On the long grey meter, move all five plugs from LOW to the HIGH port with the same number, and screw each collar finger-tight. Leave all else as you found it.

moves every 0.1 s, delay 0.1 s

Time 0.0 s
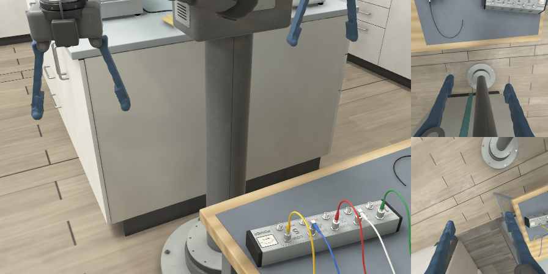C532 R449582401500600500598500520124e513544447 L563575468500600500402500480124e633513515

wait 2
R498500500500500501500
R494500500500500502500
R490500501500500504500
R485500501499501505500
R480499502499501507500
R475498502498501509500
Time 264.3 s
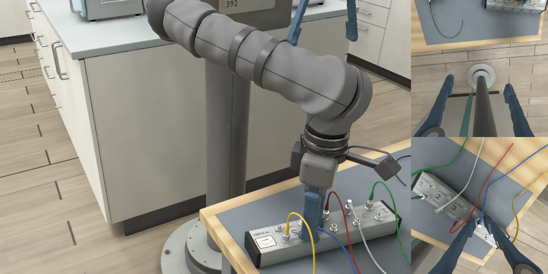C532 R543628378500600500458500409020e486550437 L563575468500600500402500480124e633512515

R500500500500538500500
R500500500500555500500
R500500500500565500500
R500500500500570500500
R500500500500573500500
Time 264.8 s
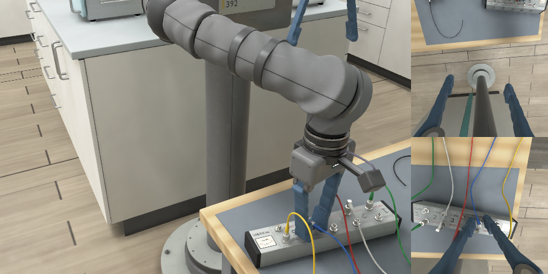C532 R543628378500600500415500447020e485551437 L563575468500600500402500480124e633512515

R500500500500573500500e499508500
R499500500500571500500
R500500500500560500500
R500500500500546500480
R500501500500528500500
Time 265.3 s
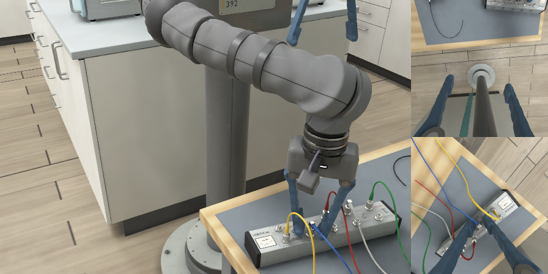C532 R543628378500600500409500541020e485553437 L563575468500600500402500480124e633512515

R500500500500515500500
R500500500
hold
hold
R500500500500497500500
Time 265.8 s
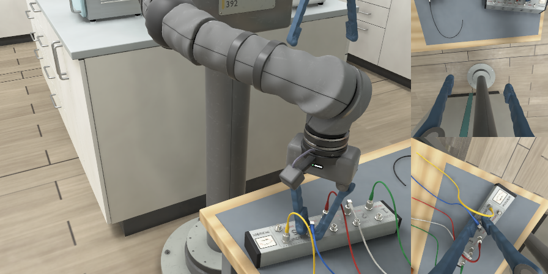C532 R543628378500600500415500553010e485554437 L563575468500600500402500480124e633512515

R500500500500481500500
R500500500500462500500
R500500500500444500500
R500500500500434500500
R500500500500430500500
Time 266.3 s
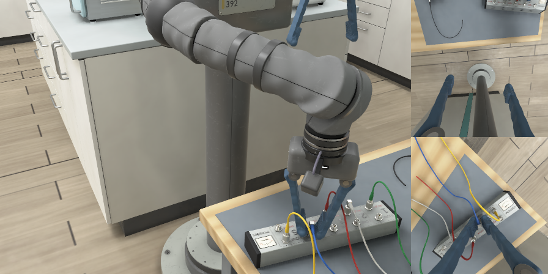C532 R543628378500600500401500515010e485553437 L563575468500600500402500480124e633512515

R500500500500428500500
R500499500500427500500
R500499500500429500500
R500500500500440500500
R500500500500454500500
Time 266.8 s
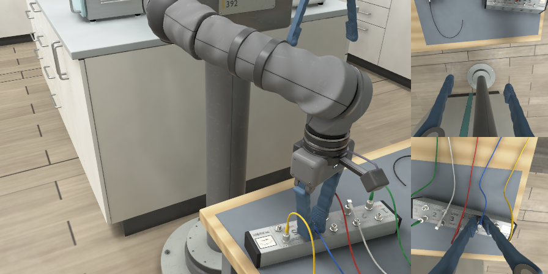C532 R543628378500600500437500422010e486551437 L563575468500600500402500480124e633512515

R500500500500472500500
hold
hold
hold
hold
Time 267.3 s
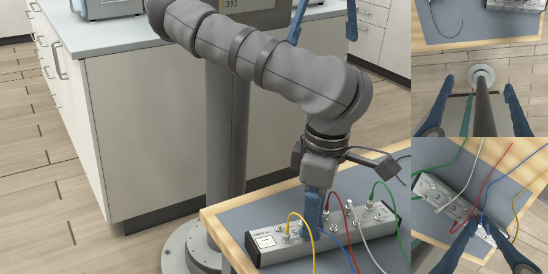C532 R543628378500600500458500409010e486551437 L563575468500600500402500480124e633512515

hold
R500500500500500500510
hold
hold
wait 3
R500500500500510500500
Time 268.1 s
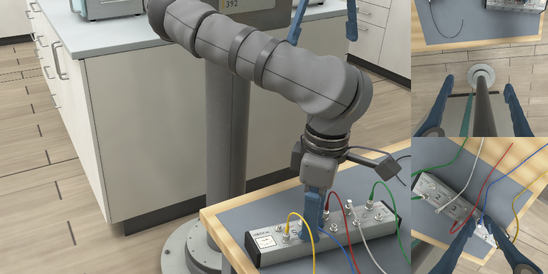C532 R543628378500600500458500409020e486551437 L563575468500600500402500480124e633512515

R500500500500528500500
R500500500500547500500
R499500500500561500500
R500500500500568500500
R500500500500571500500
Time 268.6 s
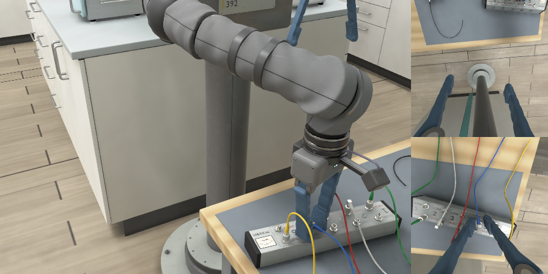C532 R543628378500600500420500440020e486551437 L563575468500600500402500480124e633512515

R500500500500573500500
R500500500500573500500
R500500500500566500500
R500500500500554500500
R500500500500537500480
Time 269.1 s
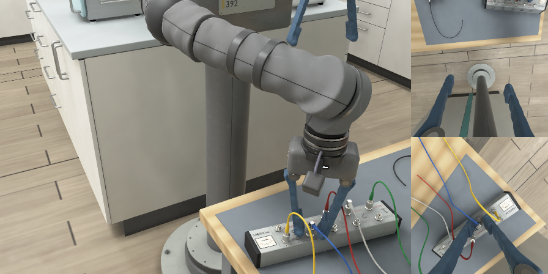C532 R543628378500600500404500529020e485552437 L563575468500600500402500480124e633512515

hold
R500500500500509501500
hold
hold
R500500500500500500500
